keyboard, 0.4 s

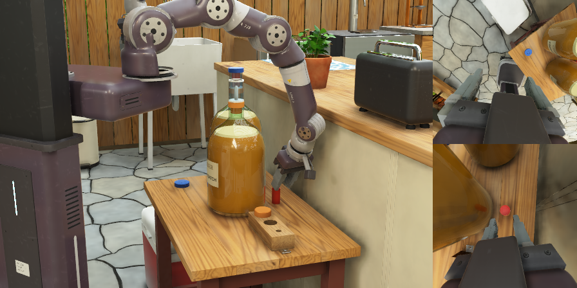R 185 542 1562, -26 85 45, 86 0 50, 36. L -254 226 1841, 0 100 0, 85 0 -53, 94. Base. Camera 615, 0 26 97, 100 1 0

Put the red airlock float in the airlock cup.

R> a2 w8 i6 e2 j4
